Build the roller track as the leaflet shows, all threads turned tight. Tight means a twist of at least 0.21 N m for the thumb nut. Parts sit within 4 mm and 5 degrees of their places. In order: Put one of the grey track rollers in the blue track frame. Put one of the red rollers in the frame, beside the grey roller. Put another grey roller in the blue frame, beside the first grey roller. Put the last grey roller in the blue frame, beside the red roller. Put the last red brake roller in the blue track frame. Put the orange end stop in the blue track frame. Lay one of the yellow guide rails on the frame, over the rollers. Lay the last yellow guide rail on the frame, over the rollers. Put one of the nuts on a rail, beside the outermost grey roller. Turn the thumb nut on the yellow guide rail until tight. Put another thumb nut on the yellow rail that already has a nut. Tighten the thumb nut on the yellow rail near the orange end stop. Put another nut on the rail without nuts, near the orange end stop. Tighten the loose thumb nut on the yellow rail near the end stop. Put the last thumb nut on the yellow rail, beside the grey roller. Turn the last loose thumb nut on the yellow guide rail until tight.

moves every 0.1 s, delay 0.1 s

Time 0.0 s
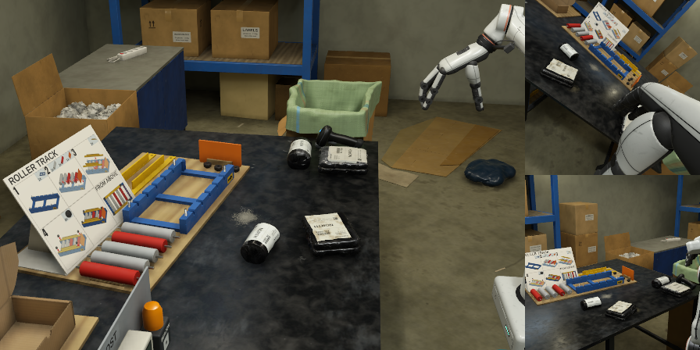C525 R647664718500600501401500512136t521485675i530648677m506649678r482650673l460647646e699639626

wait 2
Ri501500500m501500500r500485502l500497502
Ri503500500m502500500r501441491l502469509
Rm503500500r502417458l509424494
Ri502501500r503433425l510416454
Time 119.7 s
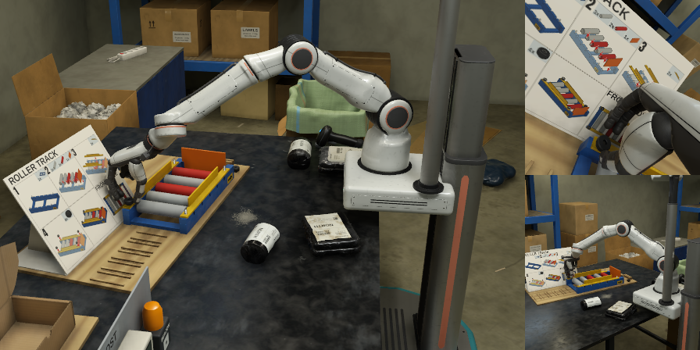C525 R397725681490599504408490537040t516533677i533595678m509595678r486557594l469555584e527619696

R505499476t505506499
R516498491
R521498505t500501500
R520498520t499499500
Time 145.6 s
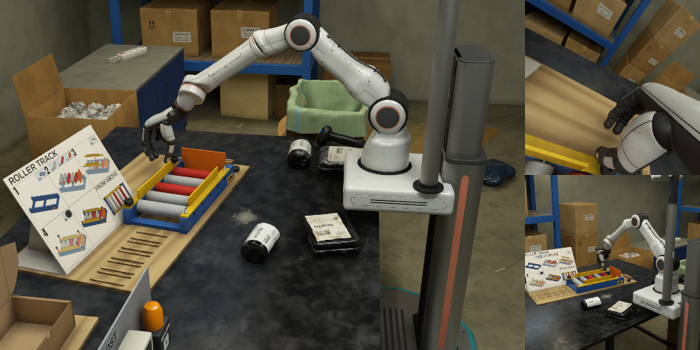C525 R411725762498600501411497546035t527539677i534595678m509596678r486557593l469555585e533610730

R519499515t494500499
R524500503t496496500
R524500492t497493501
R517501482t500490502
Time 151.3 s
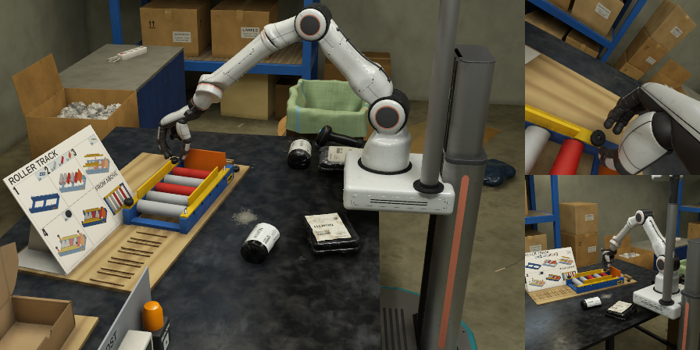C525 R423725766497600501411497545036t522538677i534595678m509596678r486557593l469555585e539604731

R500498481
R496498479
R488498482t507503500
R481499485t507506500
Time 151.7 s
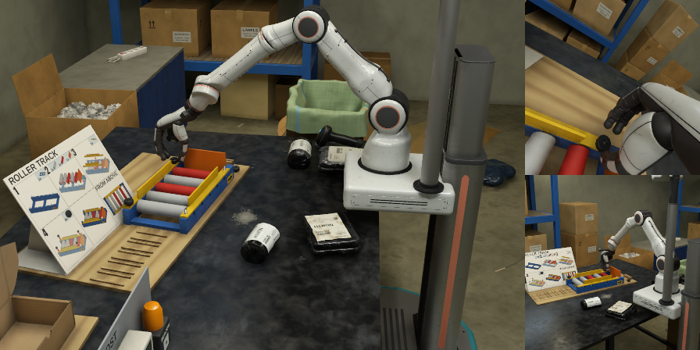C525 R421726761497600501411497545041t516533677i534595678m509596678r486557593l469555585e538605730

R489499489t507510499
R510498491t504511499
R525498502t501504499
R525498521t498499500
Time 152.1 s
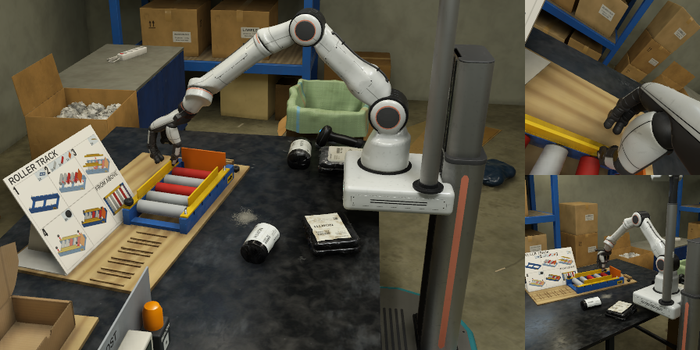C525 R418726756498600502411497545034t524540677i534595678m509596678r486557593l469555585e537605727

R512499531t497497500
R494500527
R487500512
R494499493
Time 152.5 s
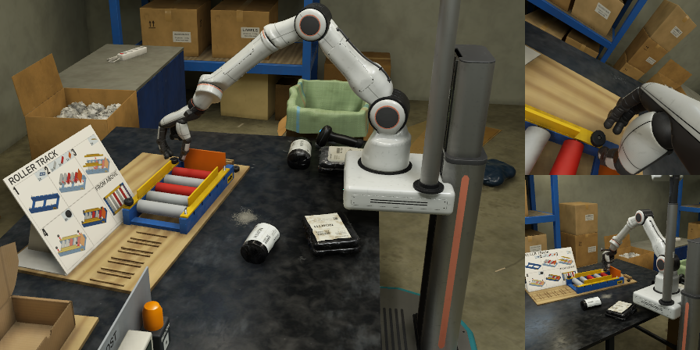C525 R423725766497600501411497545036t522538676i534595678m509596678r486557593l469555585e539604731

R500498481
R496498478
R488499480t508500501
R481499483t512502501
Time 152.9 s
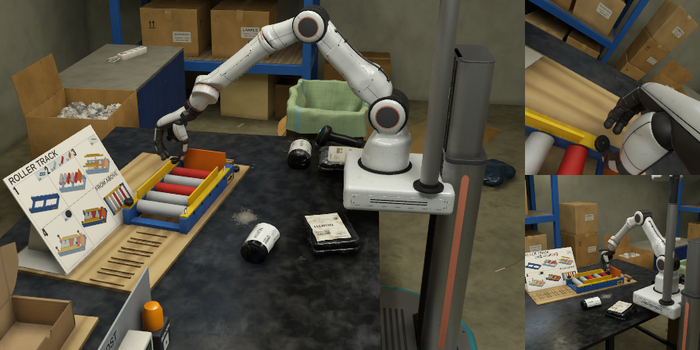C525 R421726762497600502411497545038t512536676i534595678m509596678r486557593l469555585e538605730

R488498486t515508500
R508497490t511513499
R524499502t504507499
R525498521t497500500
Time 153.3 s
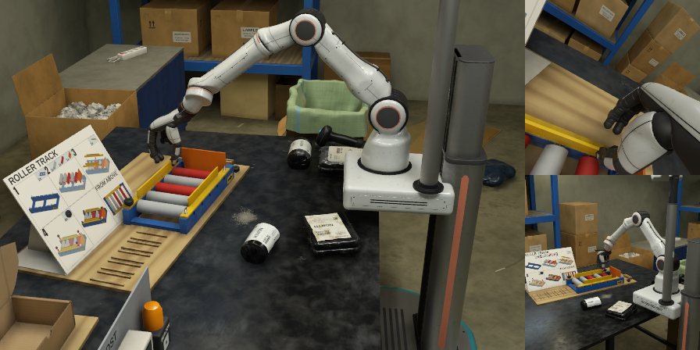C525 R418726756498600502411497545036t526538677i534595678m509596678r486557593l469555585e537605727

R512499531t495498500
R494500528
R487500512t498499500
R495499492
